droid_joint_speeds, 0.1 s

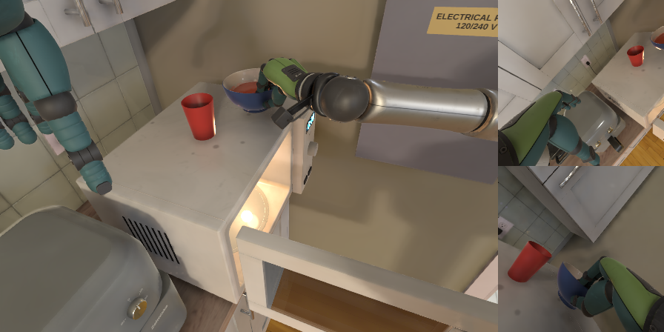R joints 97 -7 -79 61 19 -63 69, 732 180 327, 68 10 -72, 71 14 69, 4, tips 16 27 125, 22 47 125, 5 45 121, -13 47 122, -27 51 110. L joints 0 128 34 77 107 -92 29, 433 493 501, 0 0 -100, -91 -42 0, 96, tips 15 12 123, 21 -106 124, 4 -106 125, -13 -107 122, -28 -104 102. Camera 200 422 630, 71 -26 -65, -41 -91 -8

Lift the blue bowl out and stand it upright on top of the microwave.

[0.08, -0.03, -0.28, -0.08, 0.11, 0.11, 0.22, 1.00, 0.000, 0.000, 0.000, 0.000, 0.000, 0.000, 0.000, 0.000, 0.000, 0.000, 0.000, 0.000, 0.000, 0.000, 0.000, 0.00, 0.00, 0.00, 0.00, 0.00, 0.00, 0.00, 0.00, 0.000, 0.000, 0.000, 0.000, 0.000, 0.000, 0.000, 0.000, 0.000, 0.000, 0.000, 0.000, 0.000, 0.000, 0.000]
